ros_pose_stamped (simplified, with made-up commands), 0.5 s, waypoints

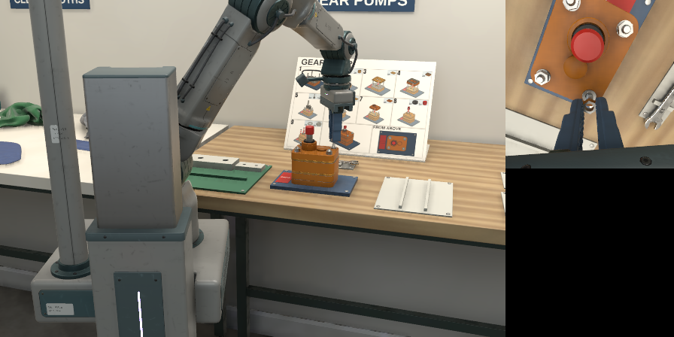R 350 -390 119, 0 -1 -100, 98 22 0, 12. Camera -1068 -212 492, 95 2 -31, 2 -100 -1
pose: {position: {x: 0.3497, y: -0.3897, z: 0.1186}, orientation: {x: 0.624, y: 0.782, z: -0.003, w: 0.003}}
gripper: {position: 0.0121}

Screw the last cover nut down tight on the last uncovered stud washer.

pose: {position: {x: 0.3505, y: -0.3890, z: 0.1109}, orientation: {x: 0.624, y: 0.782, z: -0.003, w: 0.003}}
gripper: {position: 0.0003}
